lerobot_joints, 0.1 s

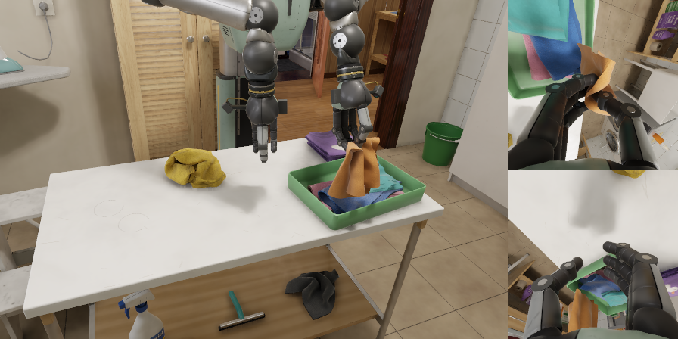R joints 103 37 -110 85 -75 12 -14, 607 -238 949, 4 7 -100, -89 46 0, 30, tips 0 -25 145, 23 23 146, 0 23 147, -23 23 147. L joints 103 -9 -114 50 -66 6 -26, 726 -58 994, 41 0 -91, 91 3 41, 0, tips 0 5 143, 23 -3 145, 0 -13 148, -23 -4 144. Torso joints 733. Base. Camera 1327 -592 1374, -78 36 -51, 40 92 3
{"right_j1.pos": 103.2, "right_j2.pos": 37.3, "right_j3.pos": -109.5, "right_j4.pos": 85.4, "right_j5.pos": -74.5, "right_j6.pos": 12.1, "right_j7.pos": -14.4, "right_grip.pos": 24, "right_thumb_x.pos": 0.0, "right_thumb_y.pos": -24.8, "right_thumb_z.pos": 144.9, "right_index_x.pos": 23.0, "right_index_y.pos": 23.1, "right_index_z.pos": 146.5, "right_middle_x.pos": 0.0, "right_middle_y.pos": 23.2, "right_middle_z.pos": 146.7, "right_ring_x.pos": -23.0, "right_ring_y.pos": 23.4, "right_ring_z.pos": 146.6, "left_j1.pos": 103.4, "left_j2.pos": -9.5, "left_j3.pos": -113.8, "left_j4.pos": 49.8, "left_j5.pos": -66.0, "left_j6.pos": 5.7, "left_j7.pos": -25.7, "left_grip.pos": 0, "left_thumb_x.pos": 0.0, "left_thumb_y.pos": 4.6, "left_thumb_z.pos": 143.1, "left_index_x.pos": 23.0, "left_index_y.pos": -2.7, "left_index_z.pos": 144.5, "left_middle_x.pos": 0.0, "left_middle_y.pos": -12.8, "left_middle_z.pos": 147.5, "left_ring_x.pos": -23.0, "left_ring_y.pos": -3.8, "left_ring_z.pos": 144.4, "t1.pos": 733.2, "forward.pos": 0.0, "left.pos": 0.0, "turn_left.pos": 0.0}

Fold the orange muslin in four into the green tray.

{"right_j1.pos": 103.2, "right_j2.pos": 37.3, "right_j3.pos": -109.5, "right_j4.pos": 85.4, "right_j5.pos": -74.5, "right_j6.pos": 12.1, "right_j7.pos": -14.4, "right_grip.pos": 24, "right_thumb_x.pos": 0.0, "right_thumb_y.pos": -24.9, "right_thumb_z.pos": 145.0, "right_index_x.pos": 23.0, "right_index_y.pos": 22.6, "right_index_z.pos": 146.1, "right_middle_x.pos": 0.0, "right_middle_y.pos": 22.8, "right_middle_z.pos": 146.3, "right_ring_x.pos": -23.0, "right_ring_y.pos": 23.1, "right_ring_z.pos": 146.2, "left_j1.pos": 103.5, "left_j2.pos": -9.1, "left_j3.pos": -113.7, "left_j4.pos": 50.4, "left_j5.pos": -66.0, "left_j6.pos": 5.5, "left_j7.pos": -25.6, "left_grip.pos": 0, "left_thumb_x.pos": 0.0, "left_thumb_y.pos": -2.9, "left_thumb_z.pos": 139.7, "left_index_x.pos": 23.0, "left_index_y.pos": -2.2, "left_index_z.pos": 144.2, "left_middle_x.pos": 0.0, "left_middle_y.pos": -2.1, "left_middle_z.pos": 143.8, "left_ring_x.pos": -23.0, "left_ring_y.pos": -2.3, "left_ring_z.pos": 143.7, "t1.pos": 733.2, "forward.pos": 0.0, "left.pos": -0.1, "turn_left.pos": 0.0}
